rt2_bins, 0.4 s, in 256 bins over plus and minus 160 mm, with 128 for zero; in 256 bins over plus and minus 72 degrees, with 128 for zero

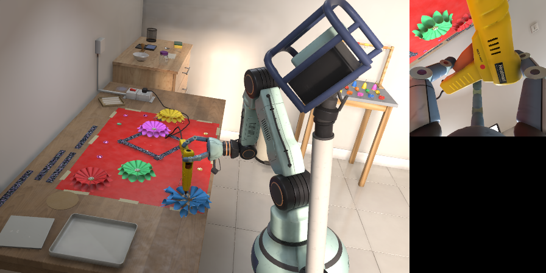R 356 -273 932, 97 20 -11, 0 49 87, 78, tips 0 -52 147, 64 35 147, -15 7 146. Base. Camera 218 1137 1722, 4 -89 -45, -99 -11 13

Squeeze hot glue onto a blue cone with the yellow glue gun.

0 128 126 128 128 128 128 147 128 130 128 125 126 128 129 127 127 128 128 128
